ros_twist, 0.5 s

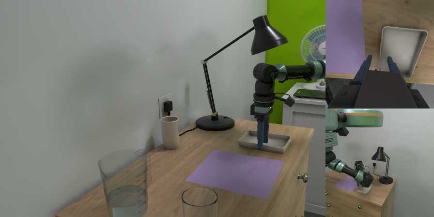R 370 -32 34, 0 0 -100, 0 -100 0, 47. Camera 80 1008 486, 53 -80 -29, -84 -54 -6

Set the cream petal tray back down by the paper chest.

twist: {linear: {x: 0.000, y: -0.001, z: 0.164}, angular: {x: 0.00, y: 0.00, z: 0.00}}
gripper: {position: 0.080}
